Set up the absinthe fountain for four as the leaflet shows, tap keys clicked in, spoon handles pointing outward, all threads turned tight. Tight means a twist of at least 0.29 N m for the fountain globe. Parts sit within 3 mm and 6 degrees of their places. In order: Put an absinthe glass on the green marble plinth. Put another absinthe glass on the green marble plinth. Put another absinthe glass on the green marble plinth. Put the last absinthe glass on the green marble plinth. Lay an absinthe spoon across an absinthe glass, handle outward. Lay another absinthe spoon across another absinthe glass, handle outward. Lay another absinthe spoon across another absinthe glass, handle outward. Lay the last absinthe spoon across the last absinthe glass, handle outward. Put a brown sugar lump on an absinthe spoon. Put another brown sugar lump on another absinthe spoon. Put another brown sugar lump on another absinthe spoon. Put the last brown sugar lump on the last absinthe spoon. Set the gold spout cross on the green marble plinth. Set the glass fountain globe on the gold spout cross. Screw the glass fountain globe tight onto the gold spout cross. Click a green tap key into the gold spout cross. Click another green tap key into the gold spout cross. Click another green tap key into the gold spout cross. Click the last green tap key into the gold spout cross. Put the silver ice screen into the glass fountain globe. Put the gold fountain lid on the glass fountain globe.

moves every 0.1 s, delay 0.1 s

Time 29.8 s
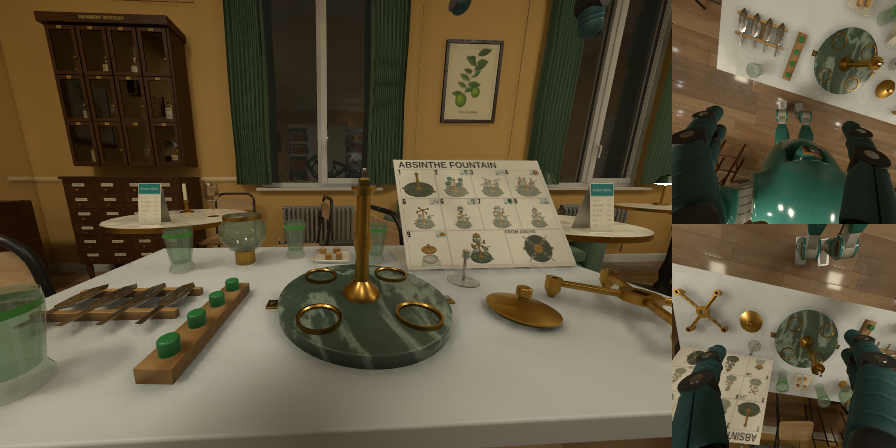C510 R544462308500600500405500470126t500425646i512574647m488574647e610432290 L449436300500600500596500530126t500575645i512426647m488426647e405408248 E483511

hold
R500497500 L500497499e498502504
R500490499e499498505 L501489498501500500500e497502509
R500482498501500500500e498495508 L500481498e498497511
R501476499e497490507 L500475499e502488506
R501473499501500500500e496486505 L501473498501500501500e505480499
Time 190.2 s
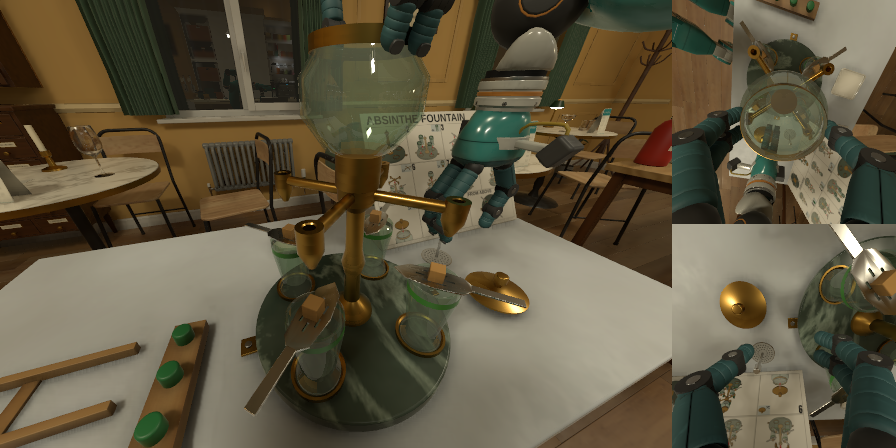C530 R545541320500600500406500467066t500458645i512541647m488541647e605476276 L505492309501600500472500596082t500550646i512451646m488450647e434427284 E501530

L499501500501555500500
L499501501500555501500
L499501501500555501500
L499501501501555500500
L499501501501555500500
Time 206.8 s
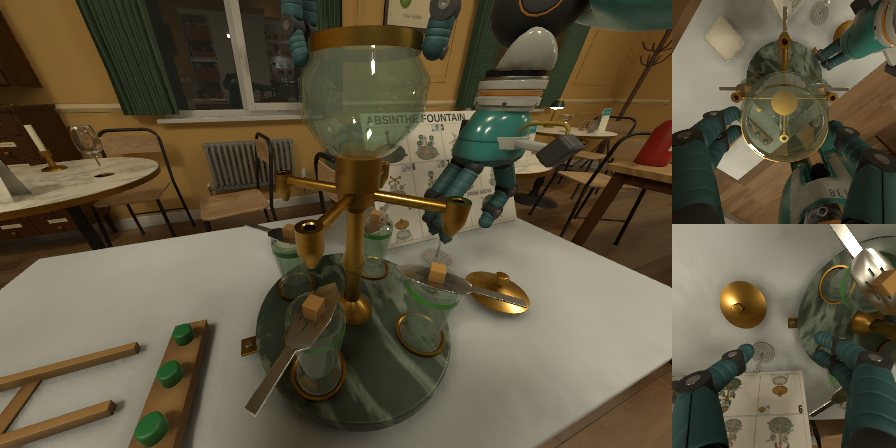C530 R545541320500600500406500467066t500458645i512541647m488541647e605476276 L505492309500600500587500451095t500557645i512445647m488444647e433441290 E501530

L500500500500516500500i500511500m500511500
L499500500500515500500t500501500i500499500m500499500
L499501500500510500500t500492500i500505500m500505500
L499501500t500481500i500512500m500512500
Lt500474498i500517499m500517499
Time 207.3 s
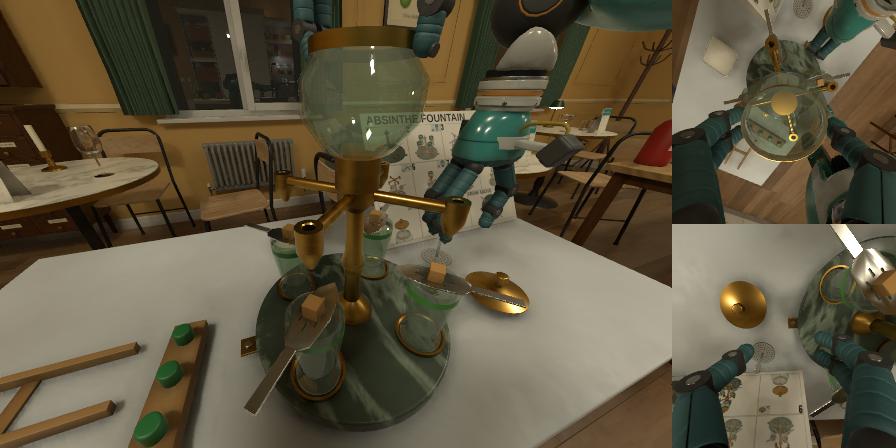C530 R545541320500600500406500467066t500458645i512541647m488541647e605476276 L505492309500600500574500433084t500552645i512452647m488451647e433442290 E501530

hold
Lt500472496i500521498m500521498
Lt500472497
L499501501500501500500
L499500501500509500500e500498499
L499500500500517500500
L500501501500521500500
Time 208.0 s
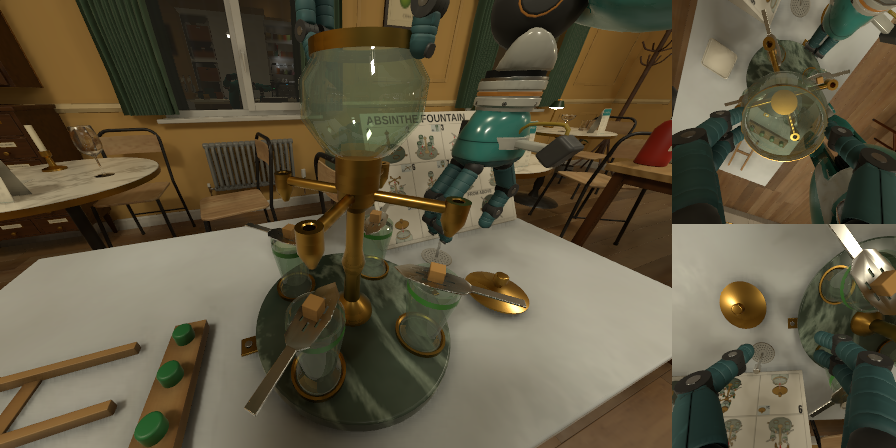C530 R545541320500600500406500467066t500458645i512541647m488541647e605476276 L504492309500600500568500427080t500551646i512453647m488454647e432442290 E501530

L502501502500521500500m500518498
L503501502500515500500
hold
hold
hold
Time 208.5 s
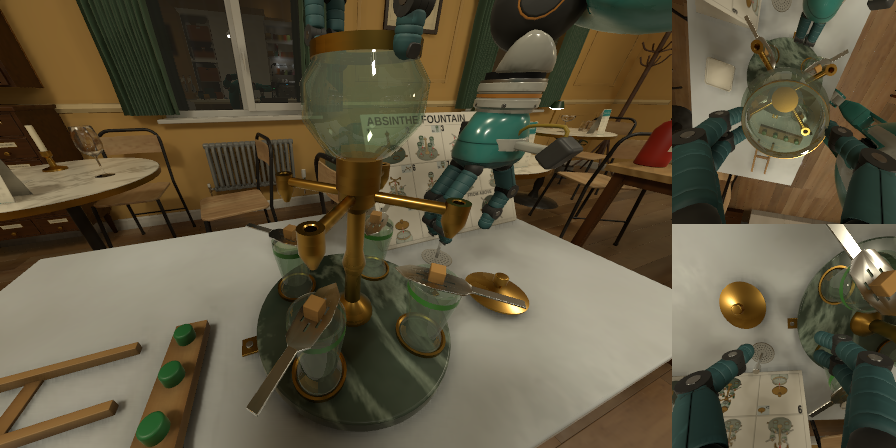C530 R545541320500600500406500467066t500458645i512541647m488541647e605476276 L504492309499600500553500415081t500551645i512452647m488454646e433442290 E501530

L503501502500508499500
L503501502500511499500
L501501501500511499500
L500501501500510500500
L500501500500507500500
